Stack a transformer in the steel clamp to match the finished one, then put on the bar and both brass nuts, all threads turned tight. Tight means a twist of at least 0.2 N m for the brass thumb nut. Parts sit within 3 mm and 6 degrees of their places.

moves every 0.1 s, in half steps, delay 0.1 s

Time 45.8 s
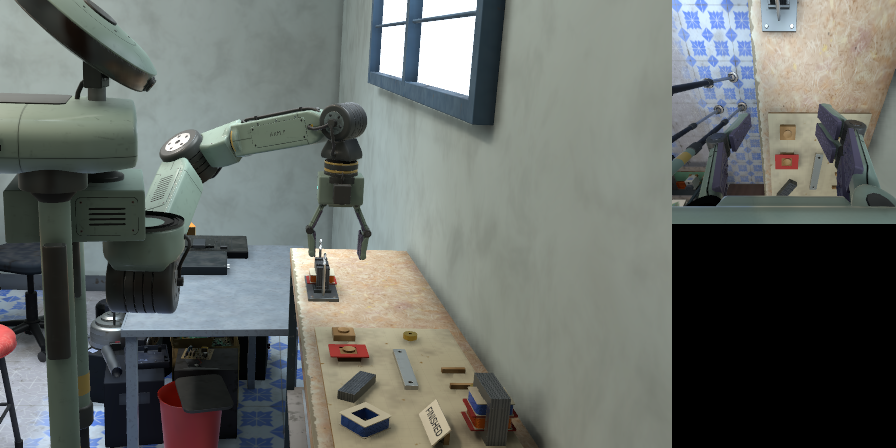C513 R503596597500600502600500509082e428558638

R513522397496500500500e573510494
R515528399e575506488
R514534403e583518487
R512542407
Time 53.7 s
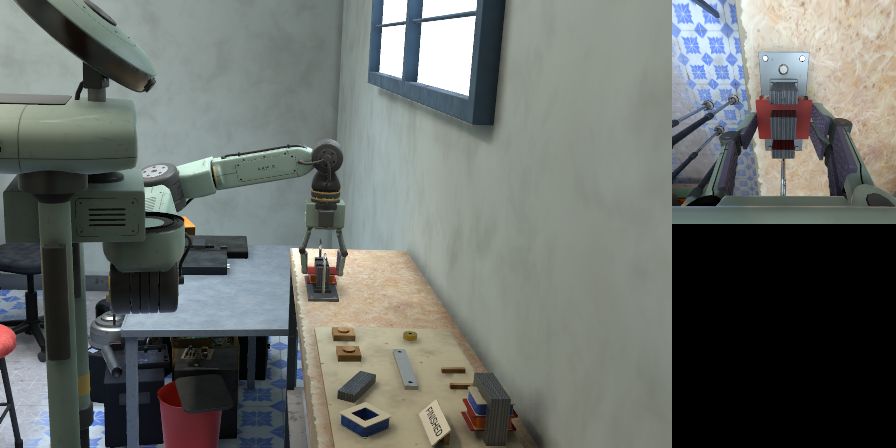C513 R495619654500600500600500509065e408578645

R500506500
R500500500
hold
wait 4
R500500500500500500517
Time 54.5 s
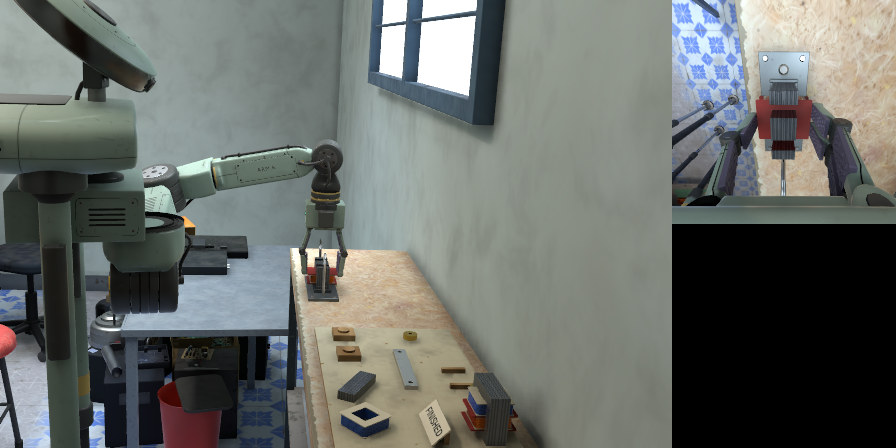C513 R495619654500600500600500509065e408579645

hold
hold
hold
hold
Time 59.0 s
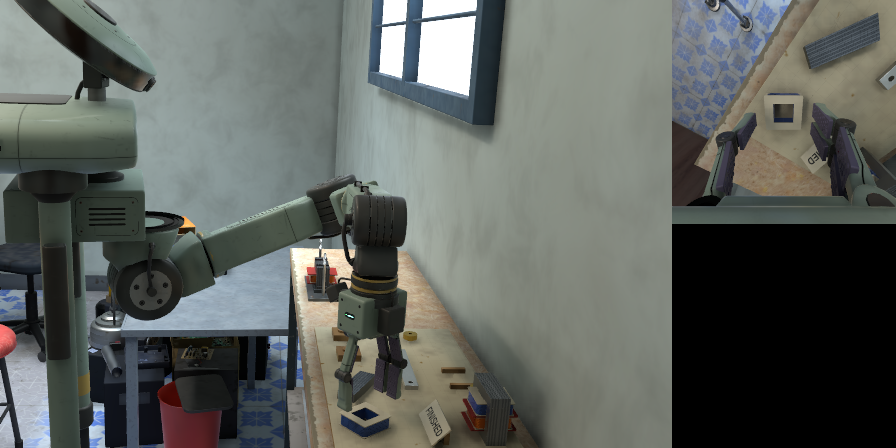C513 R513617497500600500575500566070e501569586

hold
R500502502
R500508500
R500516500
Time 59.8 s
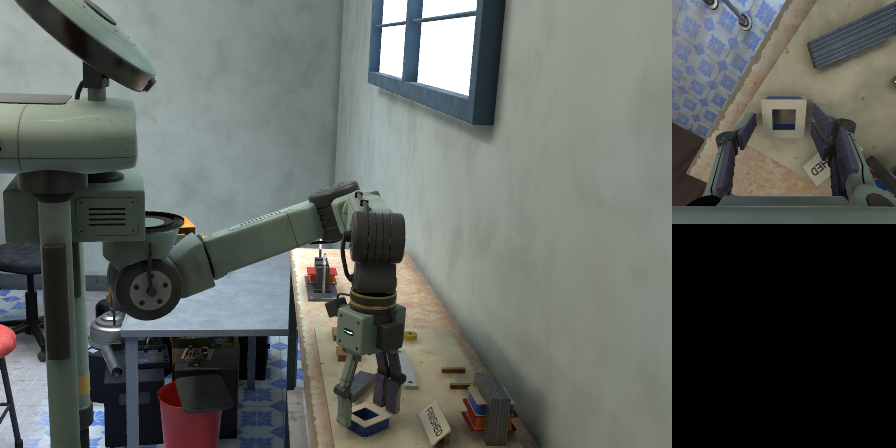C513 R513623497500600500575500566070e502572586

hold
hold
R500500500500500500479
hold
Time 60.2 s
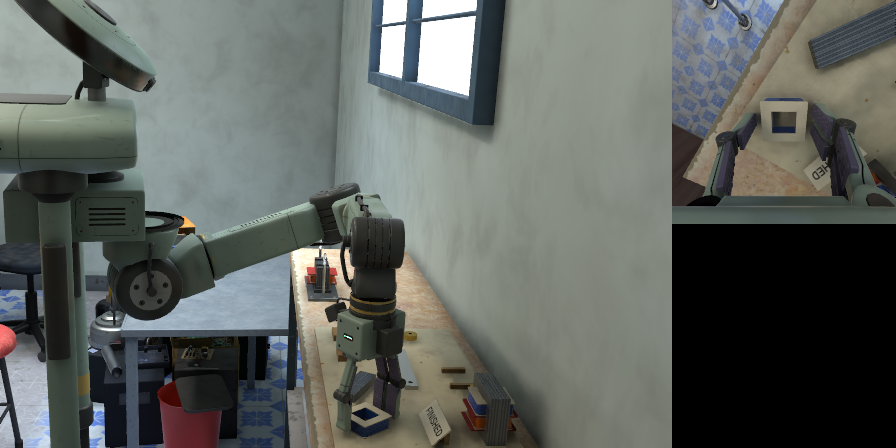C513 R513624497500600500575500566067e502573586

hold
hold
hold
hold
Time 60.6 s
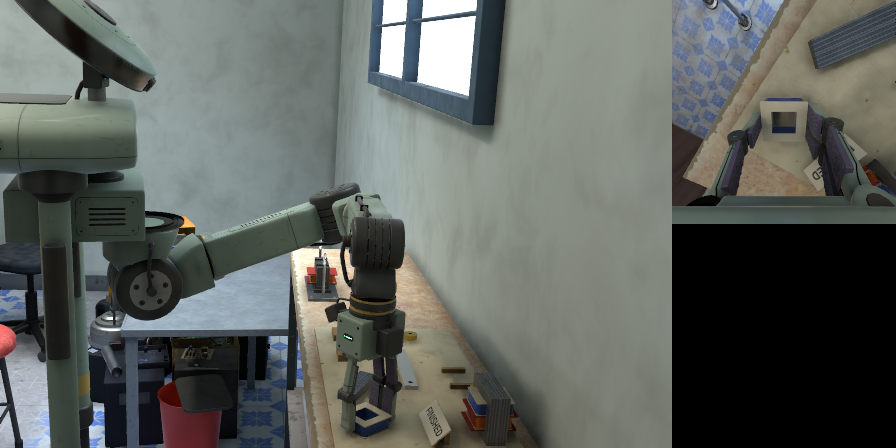C513 R513624497500600500575500566053e502573586

R500496500
R500486502500502500495
R499470506
R499452516500504500500
R495436530500506500500e480472522
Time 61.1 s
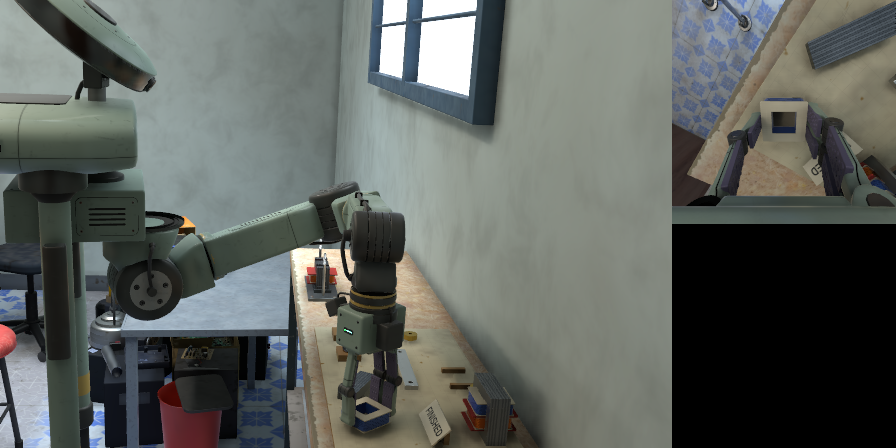C513 R513620498500600500576500565053e501571587

R494436552500506500500e473472540
R492444566500508500500e472484552
R491454582502510500500e466496565
R490464593502510502500e462506573
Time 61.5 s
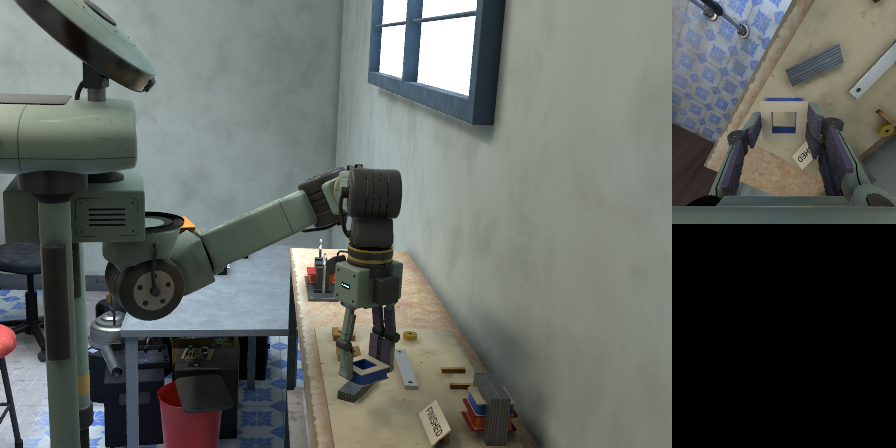C513 R511606510501600499579500561053e494567599

R490472599500510502500e455512579
R487478603500510500500e447512580
R487484603502512500500e431496578
R489488605502512502500e423492576
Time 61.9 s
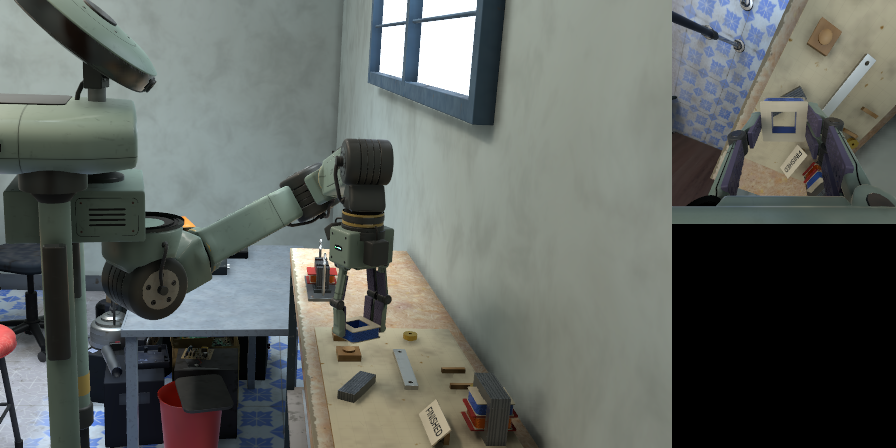C513 R509600535501600499585500553053e482569616

R487488607502512502500e414490573
R487490605502512500500e416498565
R489490603502512500500e411494557
R489490603500512500500e401488550
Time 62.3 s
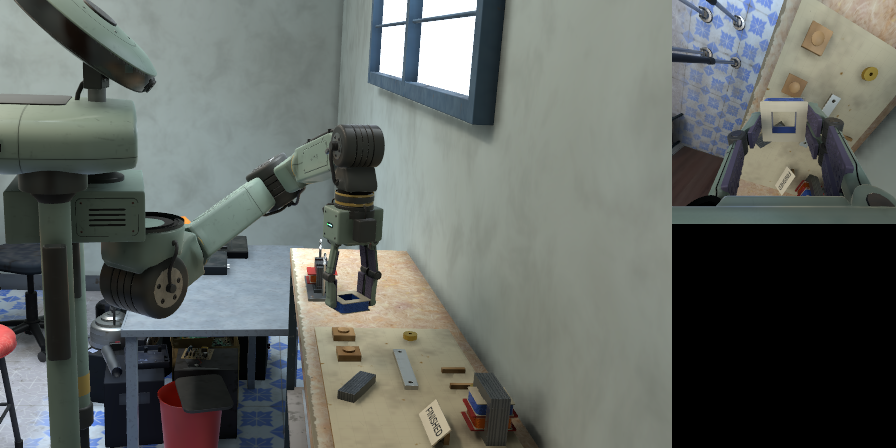C513 R506598555500600500589500546053e463568631

R487490603500512500500e406496542
R487488603502512500500e413498535
R489490603502512500500e413494527
R489490601502512500500e412486517
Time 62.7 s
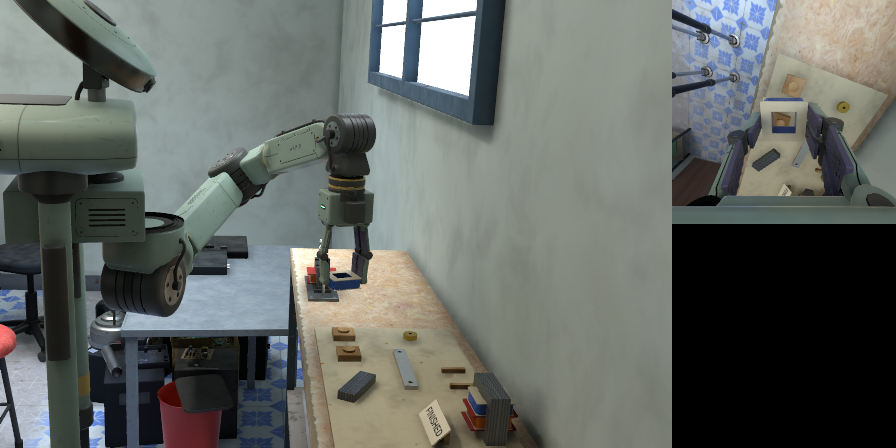C513 R503596581500600499593500537053e442567640

R489488605502512500500e421494513
R487488605502512500500e425492508
R487490601500512500500e435496505
R489490601500512500500e440490499
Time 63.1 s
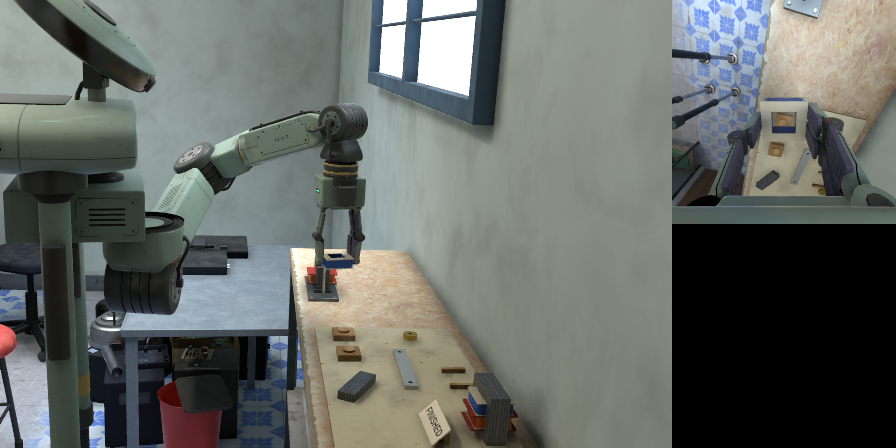C513 R501594601500600500596500529053e426566642

R489490605502512500500e452498500
R489492603502512500500e458496498
R489496603502510500500e462490495
R489500603502510500500e472502500
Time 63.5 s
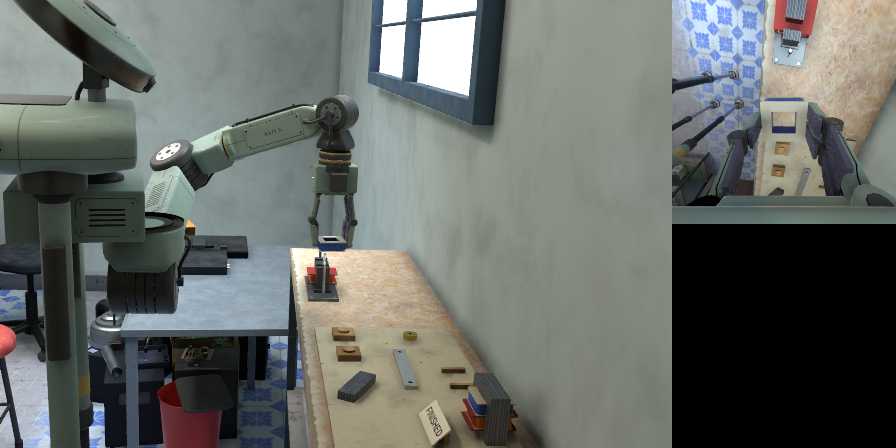C513 R498592627500600499598501520053e416565642

R490510599502510500500e480516504
R490522594500510500500e478502498
R491532578502510500500e480502498
R493540564502508498500e485518507
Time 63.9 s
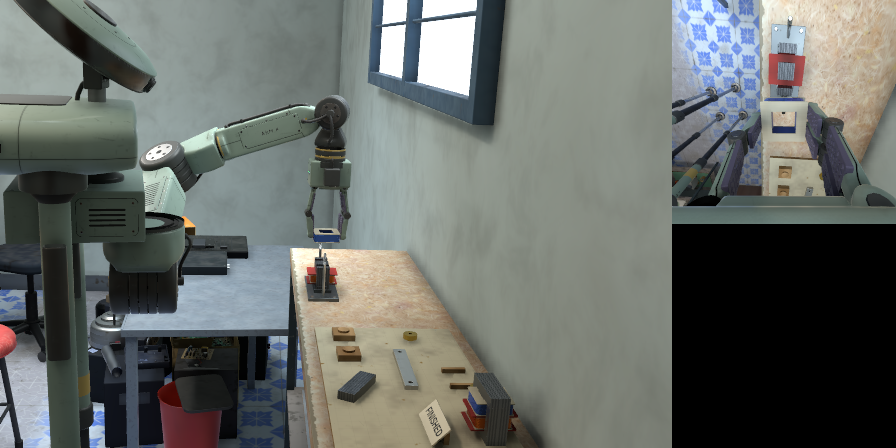C513 R496596645499600499599501513053e411566642

R498548542502506498500e491530511
R500552526500504500500e493528509
R499540512500504500500
R500526504
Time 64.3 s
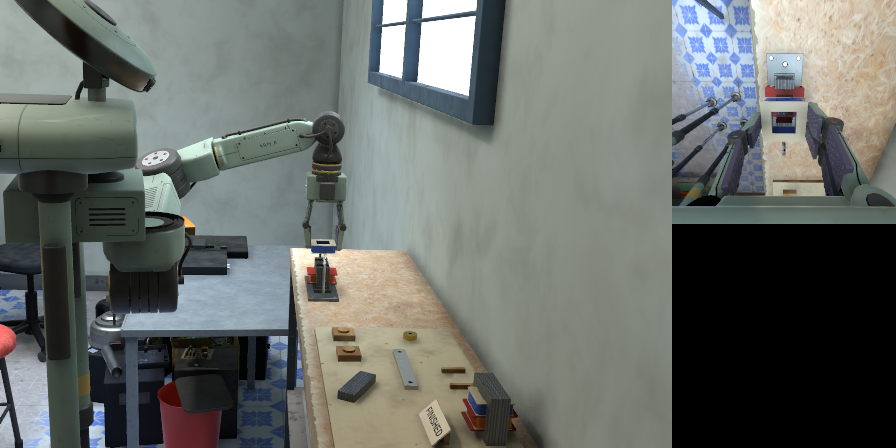C513 R495607654500600499600500508053e409572644

R500514500
R500508500
hold
hold
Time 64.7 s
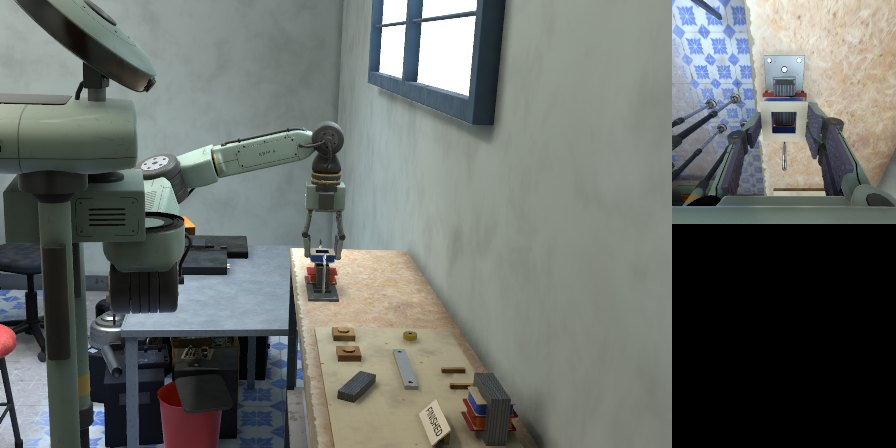C513 R495609654500600500600500508053e409574644

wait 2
R502500498502500500500
R502502498
R500504498
R500504500
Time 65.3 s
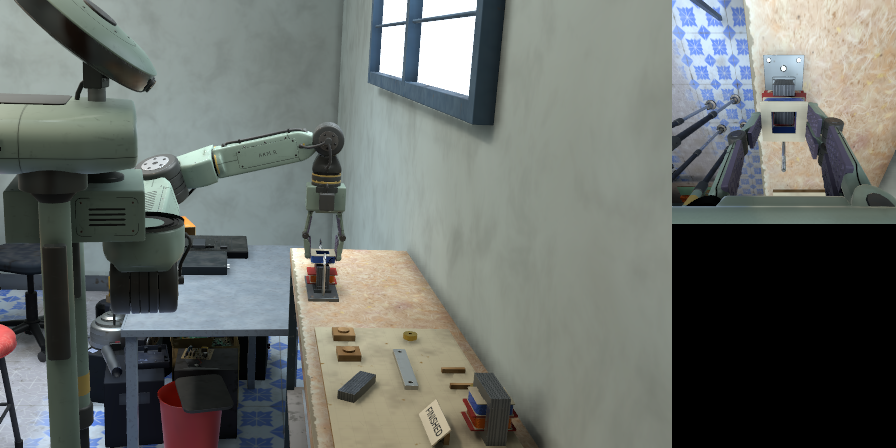C513 R495610654500600501600500508053e409574644

R500504500
R500506500
R500506500
R500506500
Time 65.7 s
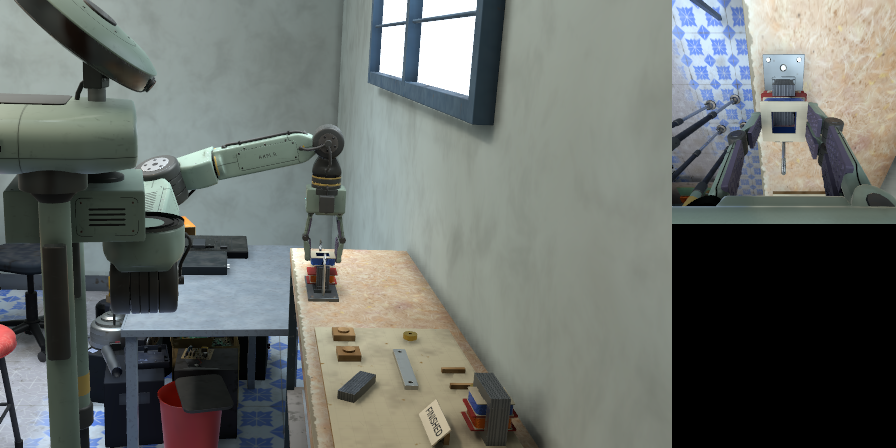C513 R495611654500600501600500508053e409575644

R500508500
R498510500
R498510500
R500510500
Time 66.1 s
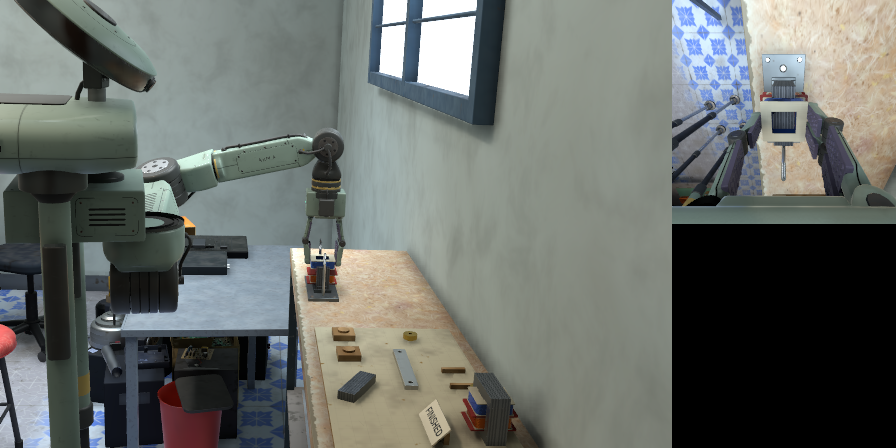C513 R495613654500600501600500508053e408576645

R500510500
R500508500e500500500
R500506500e496494498
R500504500e500500500
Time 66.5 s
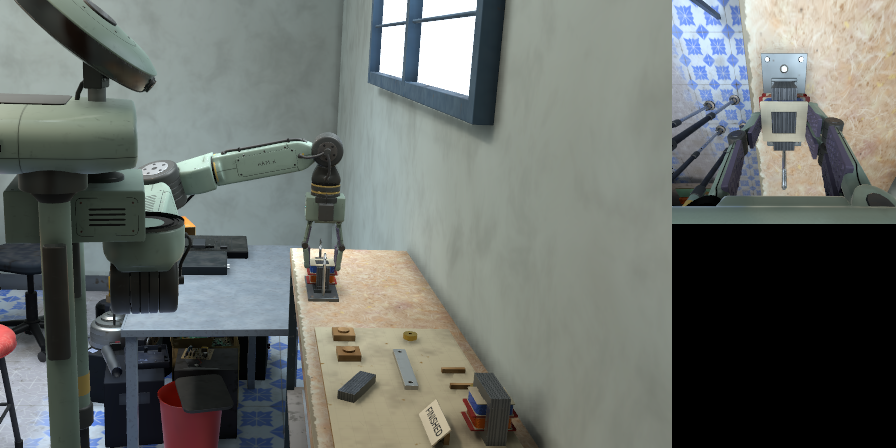C513 R495615654500600500600500508053e408576645

R500504500e500500500
R500506500e500502500
R500500500e500502500
hold
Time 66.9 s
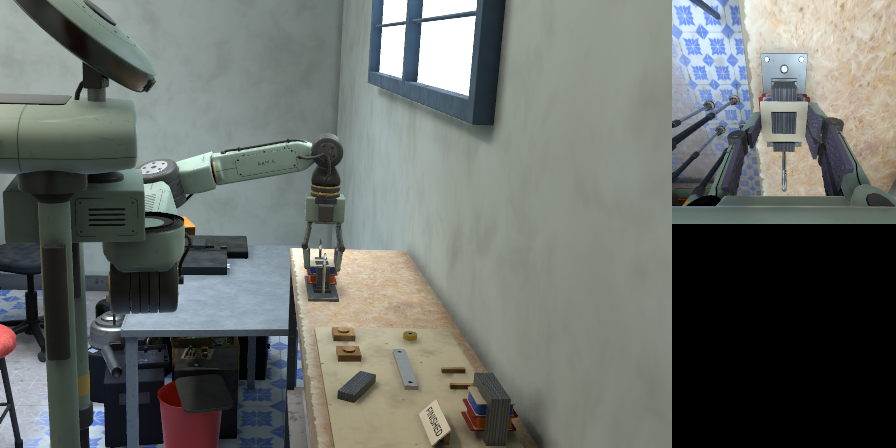C513 R495615654500600500600500508053e408576645

hold
hold
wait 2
R500500500500500500517
hold
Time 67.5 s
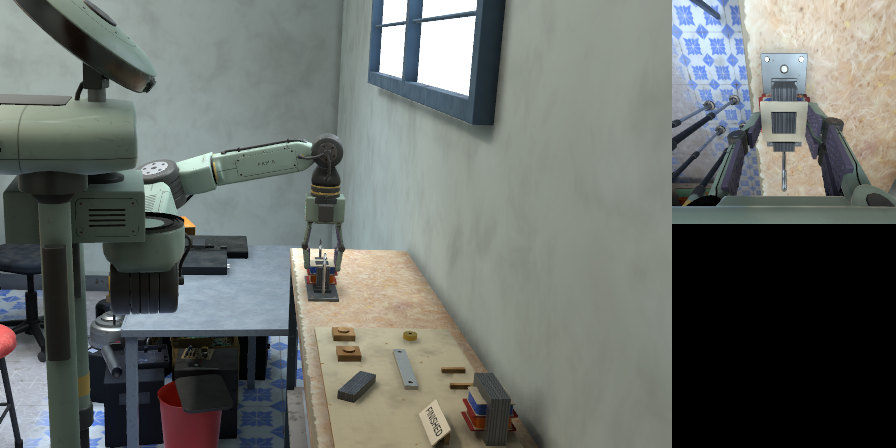C513 R495615654500600500600500508054e408576645

hold
hold
hold
hold
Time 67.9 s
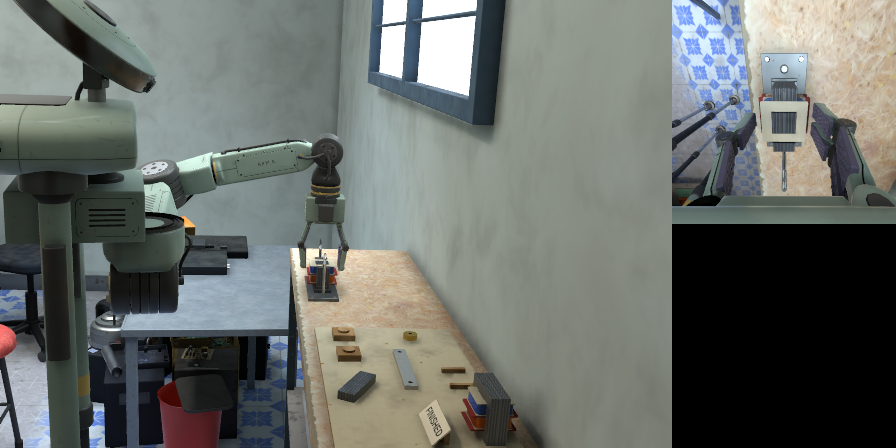C513 R495615654500600500600500508070e408576645

R500496500
R500482500
R500464498500500500474
R501444492500502500500
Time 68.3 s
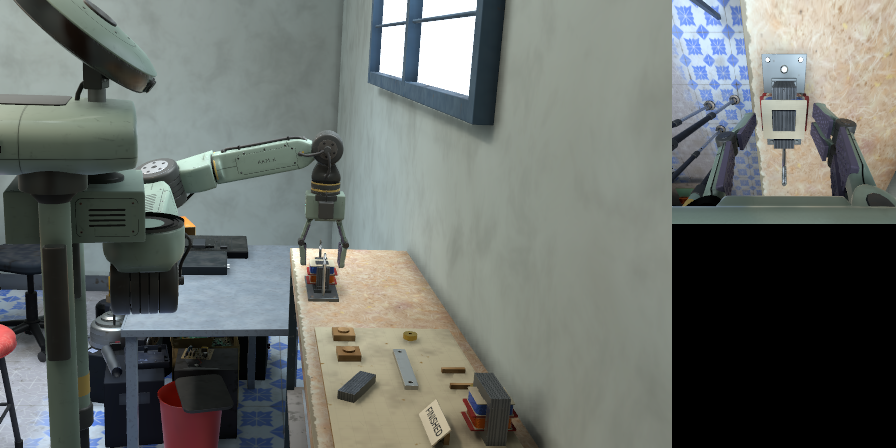C513 R495611654500600500600500508070e409575644

R504432482500504500500e513464491
R505434470500506500500e513460489
R506442456500508500500e511466489
R507454442500508500500e513472489
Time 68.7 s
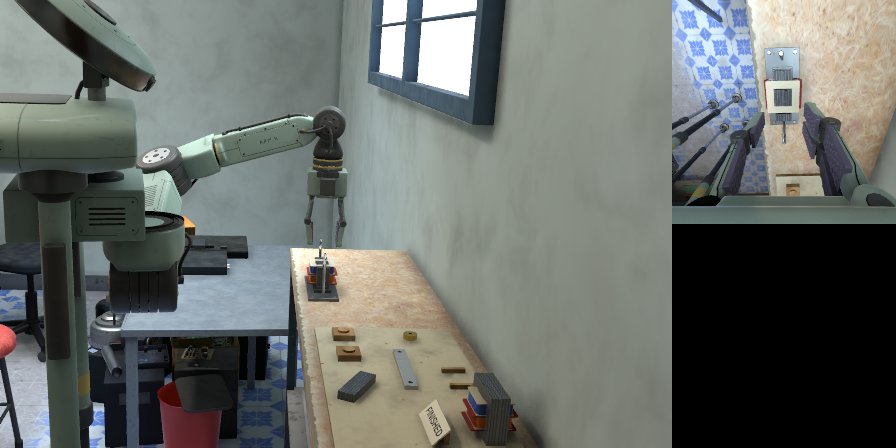C513 R496597647500600501600500504044e411567642

R508462428500508500500e515474491
R511472415500508500500e517476491
R512480405500510500500e521478492
R513490399498512502500e530490497
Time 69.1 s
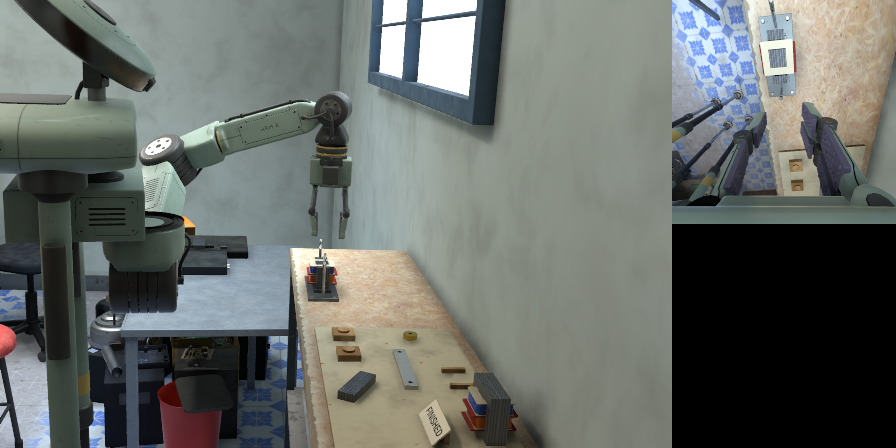C513 R498591630500600501600500497044e414562640

R513496395498512502500e538498501
R513504395498512500500e538494497
R513508393498512500500e541488493
R513512395498512500500e550496496
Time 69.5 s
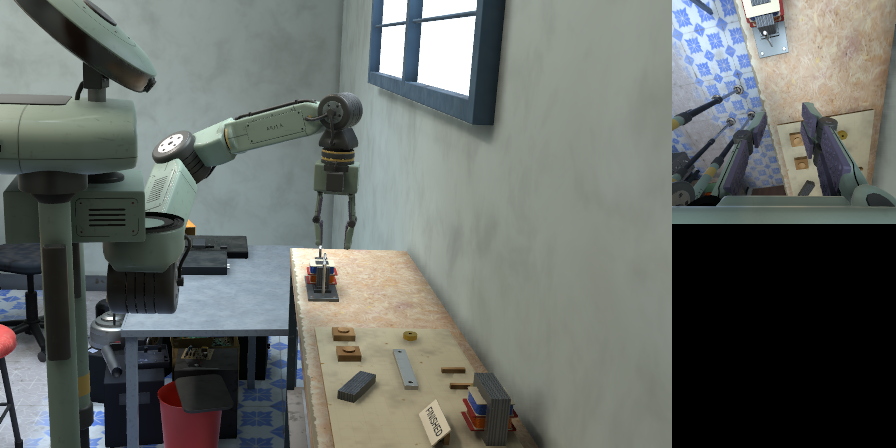C513 R501591606500600501599500488044e423560639

R515514395498512500500
R515516395498512500500
R513514397498512500500e558480481
R513514397498512500500e566488479
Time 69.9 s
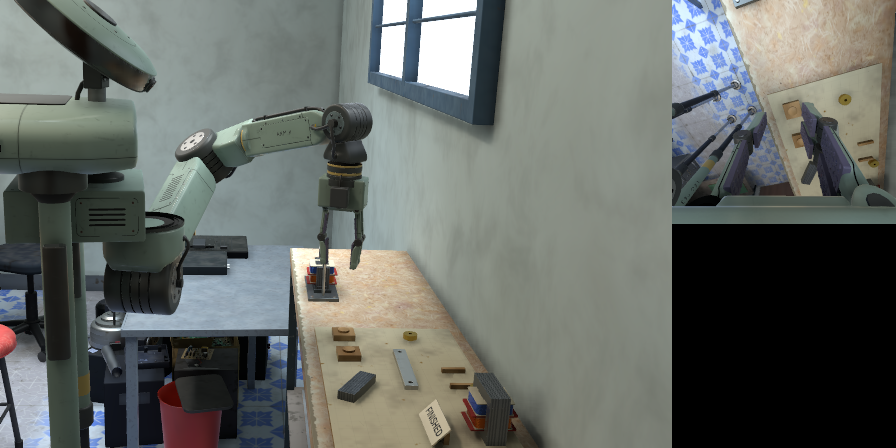C513 R504595580500600501597500477044e436557637

R513516397498512500500e584506481
R513516397498512500500e587504473
R513516395498512500500e595510468
R513516393498512500500e596510460
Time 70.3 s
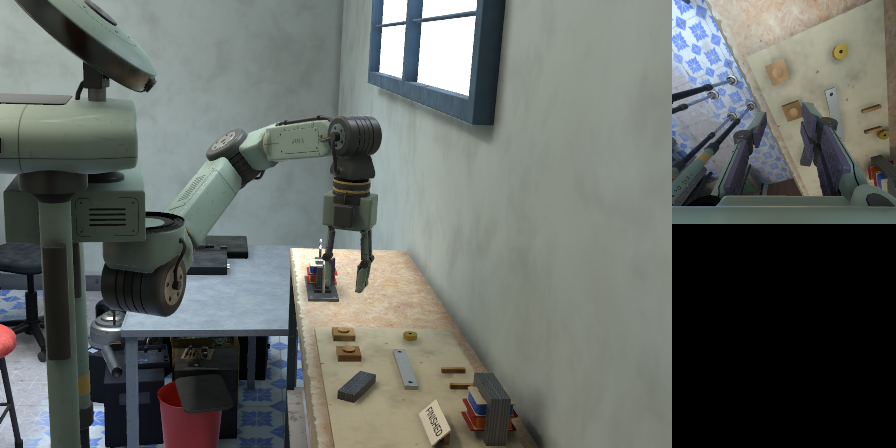C513 R506598560500600501595501470044e455558631

R515518397498512500500e592510452
R515524399500510500500e593518448
R512532405498510498500
R511544415498510498500
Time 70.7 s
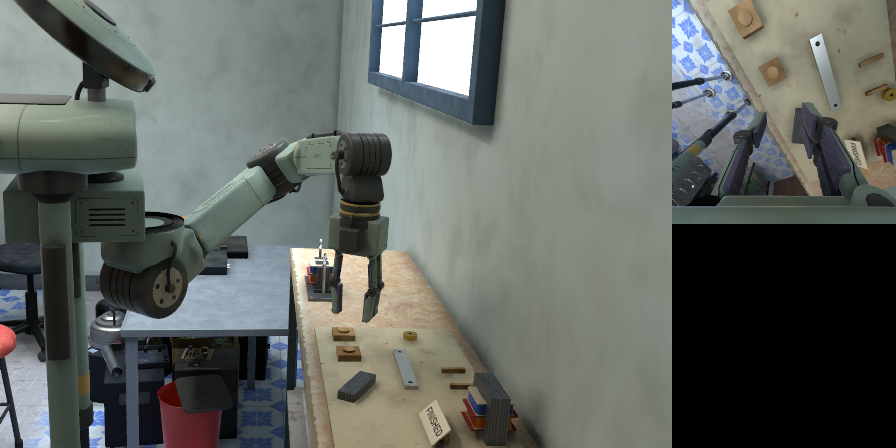C513 R510604536500600500592500461044e475561619

R508550428498508500500
R506554450498506500500e553544470
R504548472498504500500e539550487
R503538488498504500500
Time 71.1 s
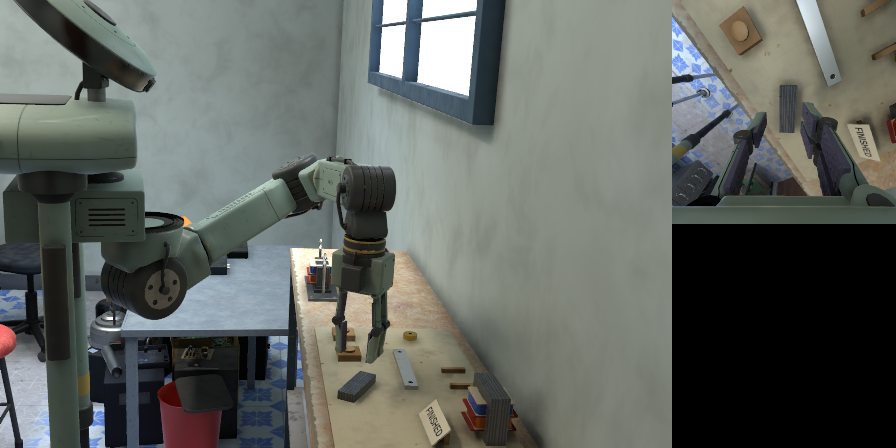C513 R511615526499600500590501457044e486568612

R500522496
R500512500
R500506500
hold
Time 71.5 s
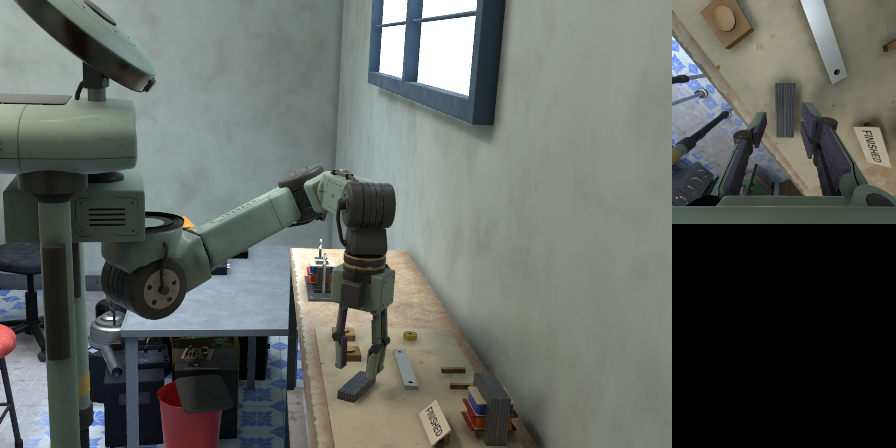C513 R511618526499600500590500456044e487570612

hold
R502508500
R502518500
R500524498
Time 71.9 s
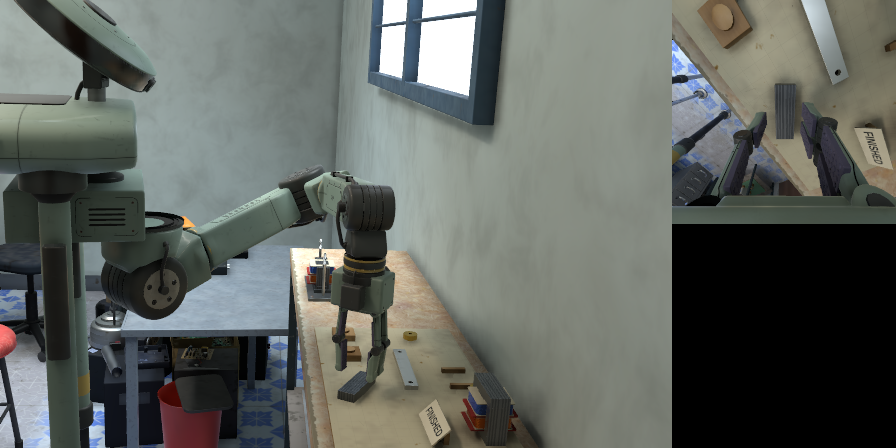C513 R511620525500600500590500456044e487571612

R500526498
R500520498
R500512498
R500506500
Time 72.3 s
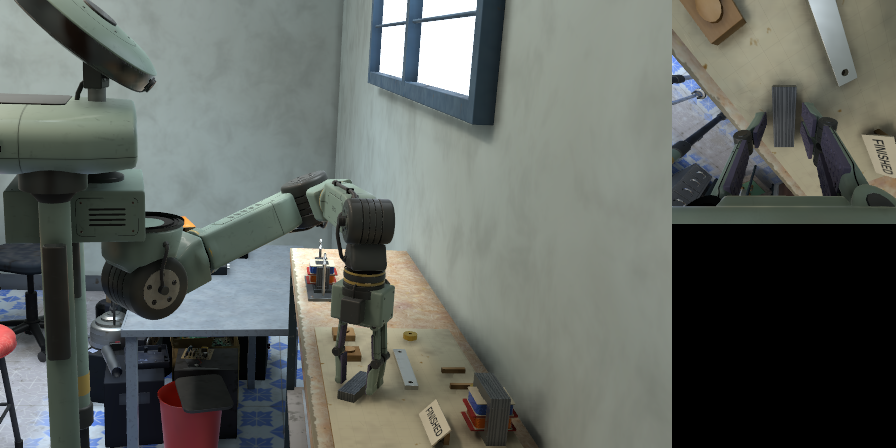C513 R511624525500600500590500456044e488573612

hold
hold
R500500500500500500477
hold
hold
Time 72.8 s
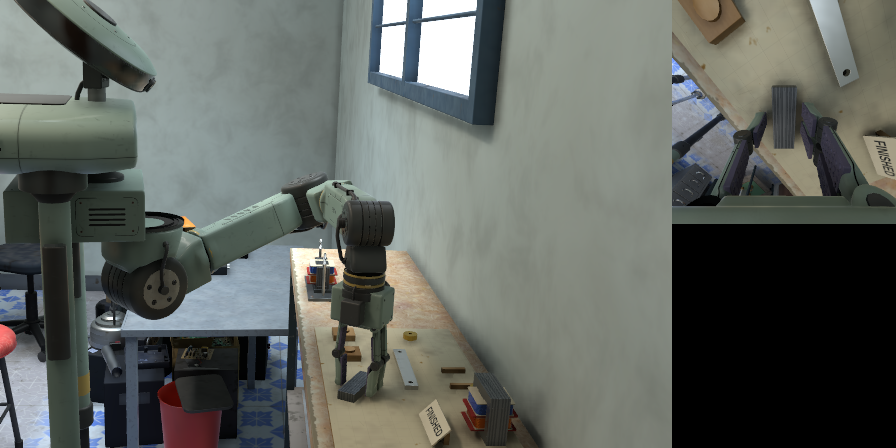C513 R511624525500600500590500456042e488573612

hold
hold
hold
hold
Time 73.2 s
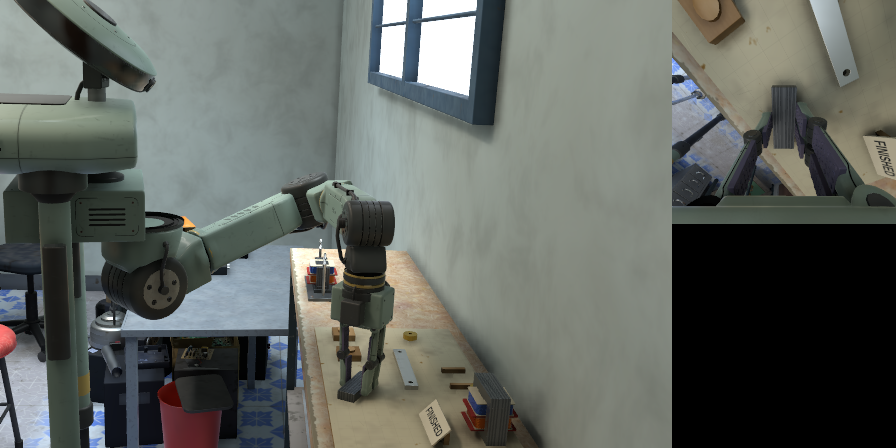C513 R511624525500600500590500456028e488573612

R500500500500500500491
R500498500
R500486502
R500470504500498500500e492480499
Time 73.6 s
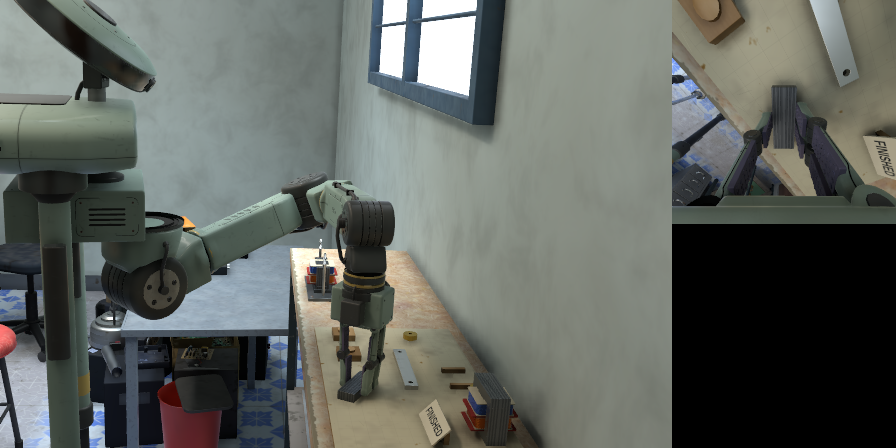C513 R511624525499600500590500456027e488573612

R497450516500496500500e481470506
R495434530500494498500
R494432550500492500500
R492442566502492502500
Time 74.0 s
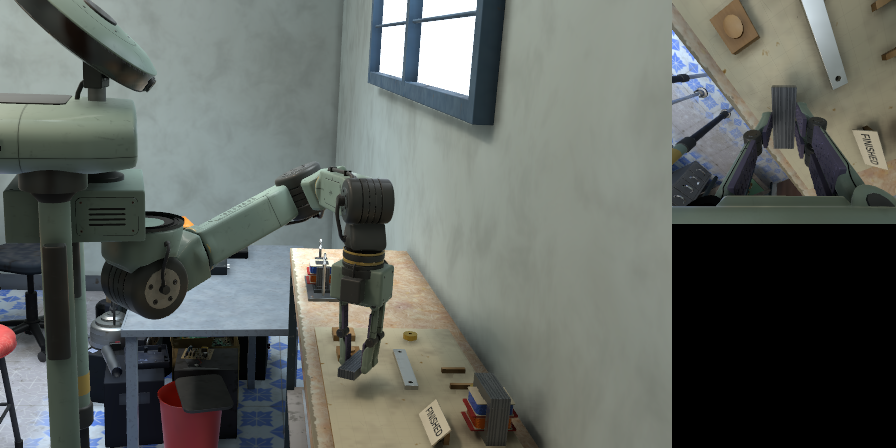C513 R510612530500600499591499459027e482568616

R491450582502490500500e444494549
R488458591500490500500e435498555
R486466597500490500500e431508556
R487472601502490500500e427508554
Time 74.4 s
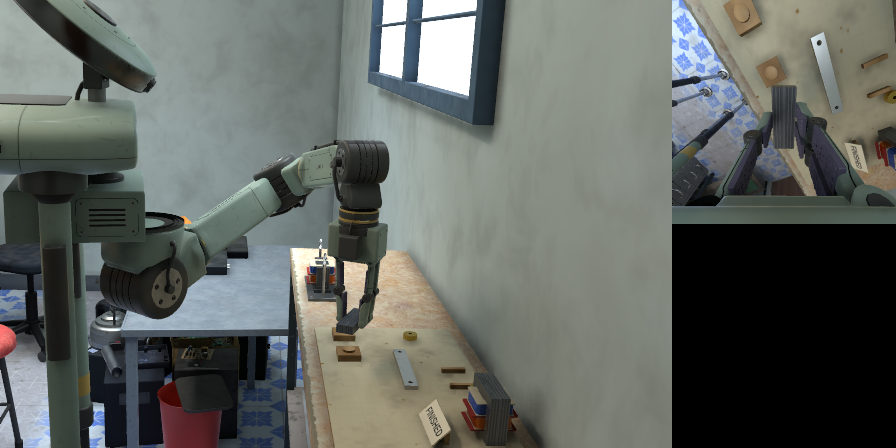C513 R508602548500600499594499466027e468568628

R487478603502488502500e412490547
R487482603502488502500e408490542
R487484605502488500500e405490536
R487484601500488500500e407488526
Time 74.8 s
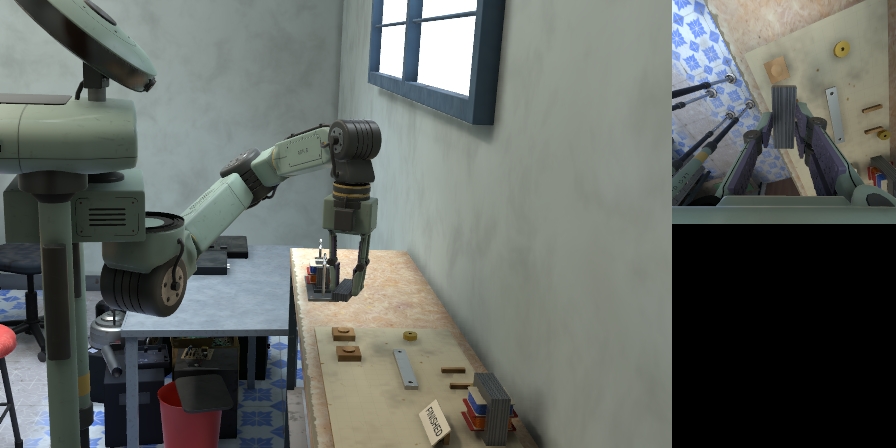C513 R505597574500600500597500476027e448567638

R487484601500488500500e420500523
R487484605502488500500e420494515
R487484605502488500500e421486507
R487484601502488500500e435496507
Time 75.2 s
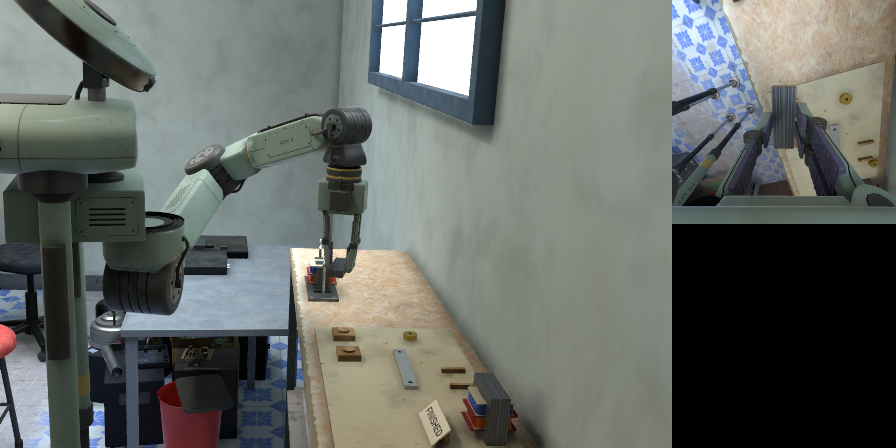C513 R502594594500600500599500484027e430565641

R489484601500488500500e442492501
R489486603500488500500e442484495
R487486605502488500500e454492496
R487488605502488500500e468504501
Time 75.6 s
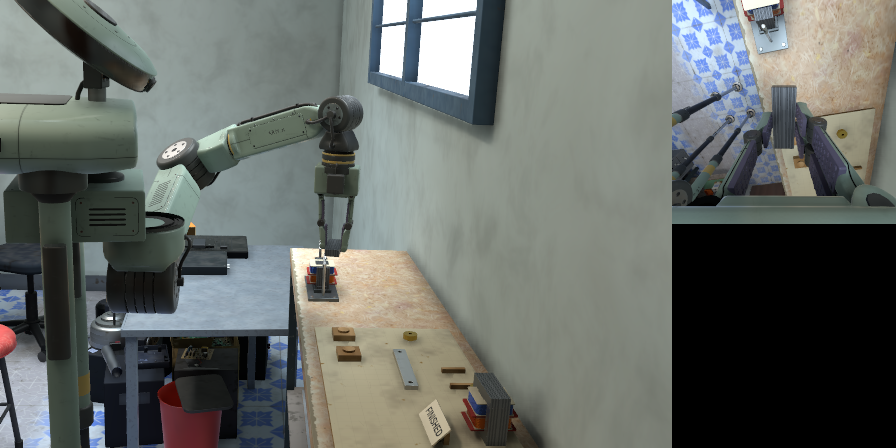C513 R500591617500600499600500493027e419564641

R487496605502488500500e476512504
R487504601502490500500e474498498
R490514594502490500500e474490494
R491524584502490500500e482500498
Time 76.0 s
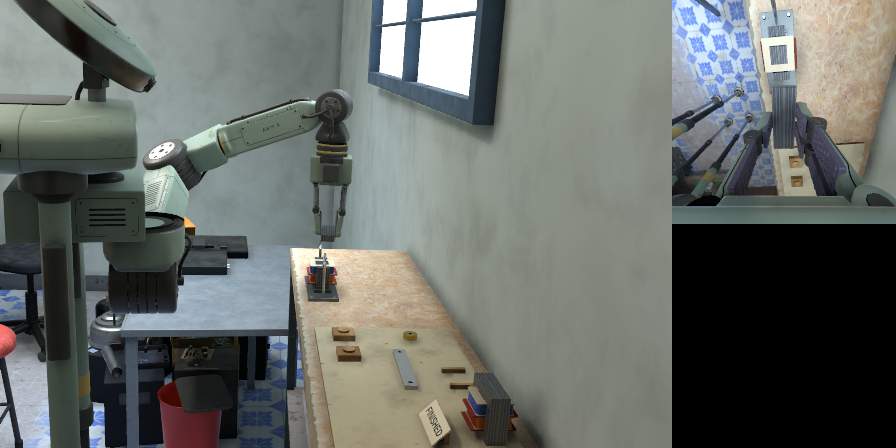C513 R497591640500600499600500501027e413564641

R492538566502492500500e486516505
R496550552502494500500e487526509
R499552530500496498500e489528509
R499552514500496500500
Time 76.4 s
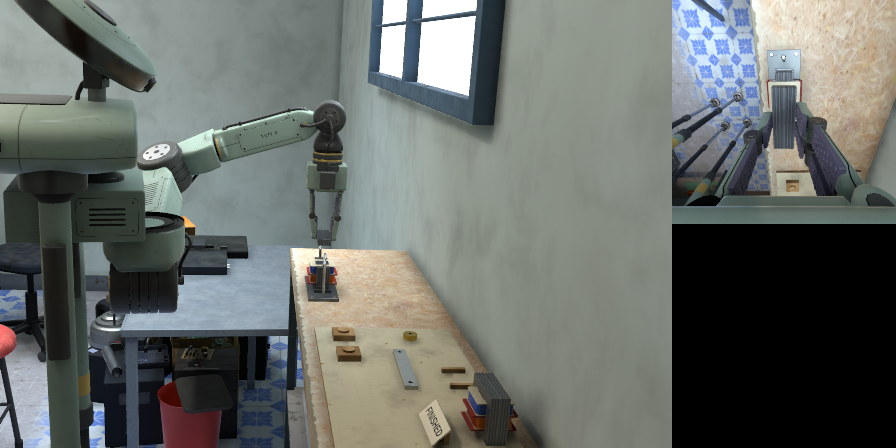C513 R495600653500600500600500507027e410569643

R499542506
R500528500
R500514500
R500506500
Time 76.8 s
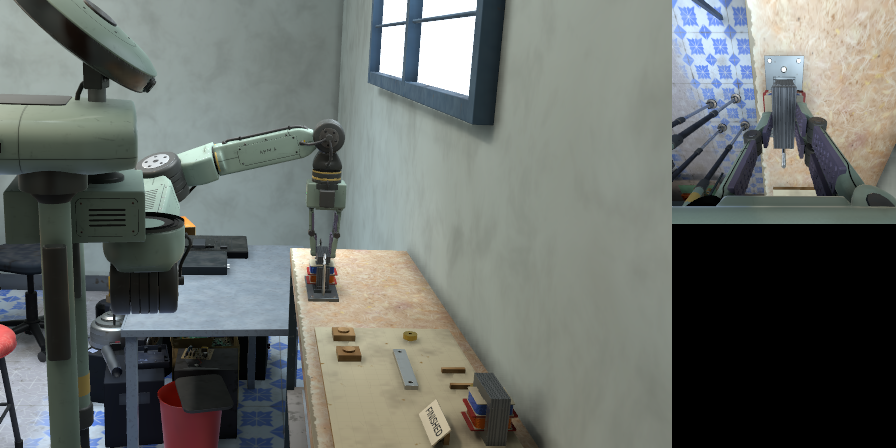C513 R495609654499600500600501508027e409573644

hold
hold
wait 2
R500500498500500498500
R500502498
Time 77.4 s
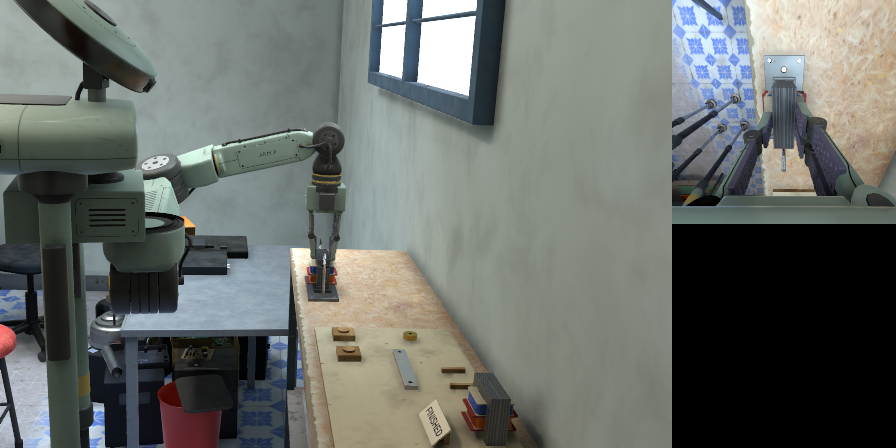C513 R495609654500600500600500508027e409573644

R500502500
R500504500
R500504498
R500504500
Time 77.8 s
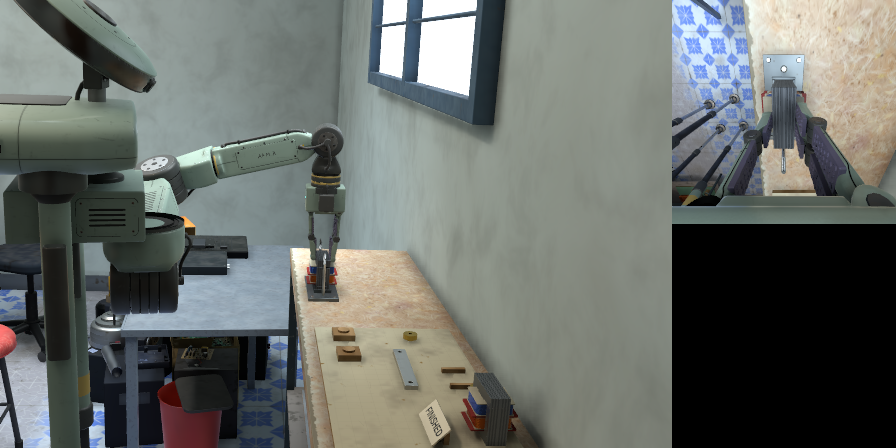C513 R495610654500600500600500508027e409574644

R500504500
R500498500
hold
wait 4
R500500500500500500516
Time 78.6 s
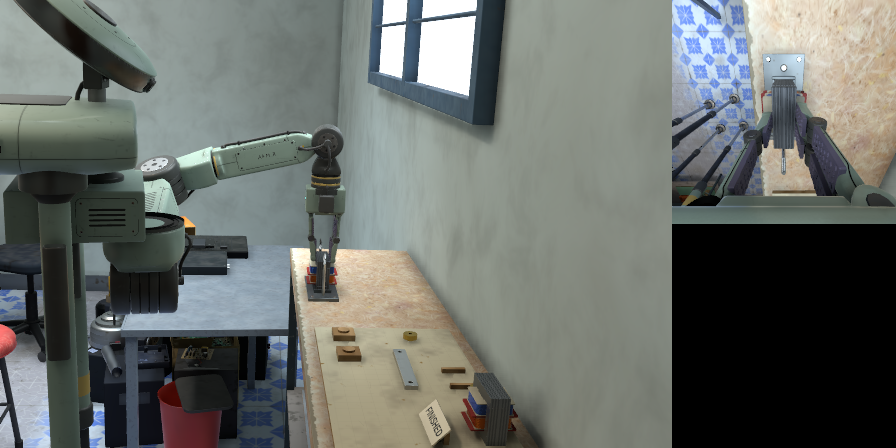C513 R495611654500600500600500508027e409574644

hold
hold
hold
R500500500498500500496
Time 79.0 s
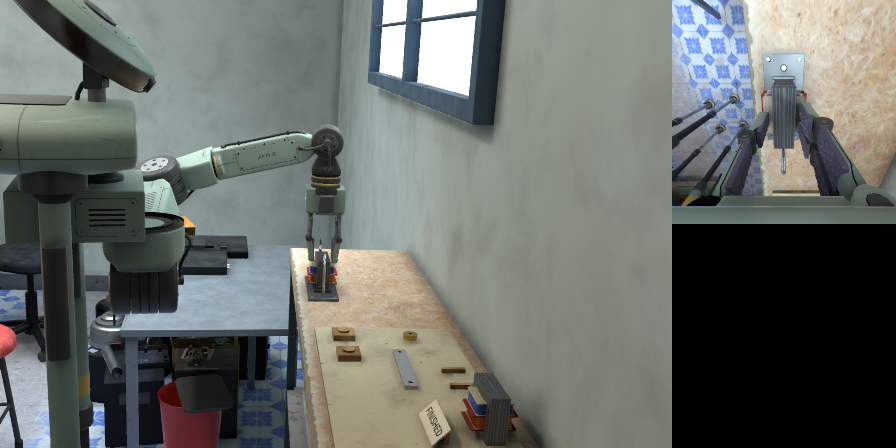C513 R495611654500600500600500508044e409574644

R500490500
R500476500
R503458492
R505442484e515468491
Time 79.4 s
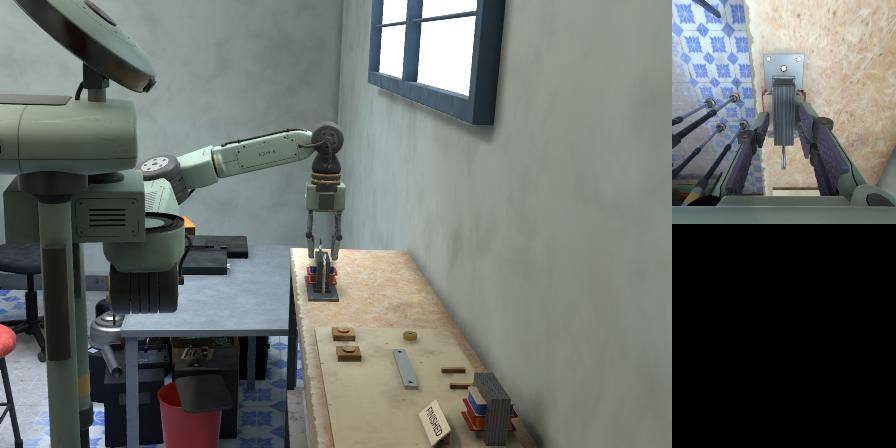C513 R495605653501600499600500508038e410572644

R511440469e515460487
R516450449
R524462430502502500500
R529476418e529474490
